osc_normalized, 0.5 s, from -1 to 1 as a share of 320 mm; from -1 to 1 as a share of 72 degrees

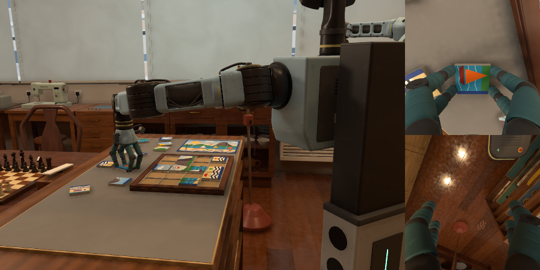R 412 -411 265, 0 0 -100, 0 100 0, 112, tips 19 -66 131, 19 66 131, -19 66 131, -19 -66 131. L 527 456 24, 0 0 -100, -88 -47 0, 50, tips 19 33 131, 19 -33 131, -19 -33 131, -19 34 131. Base. Camera -648 709 397, 88 -41 -22, -43 -90 -2

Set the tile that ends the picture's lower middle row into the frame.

[0.000, 0.002, 0.001, 0.000, 0.000, 0.000, -1.00, 0.000, 0.000, 0.000, 0.000, 0.000, 0.000, 0.000, 0.000, 0.000, 0.000, 0.000, 0.000, -0.011, -0.043, 0.099, 0.006, -0.002, 0.151, 0.36, 0.000, 0.000, 0.000, 0.000, 0.000, 0.000, 0.000, 0.000, 0.000, 0.000, 0.000, 0.000, 0.000, 0.000, 0.000]
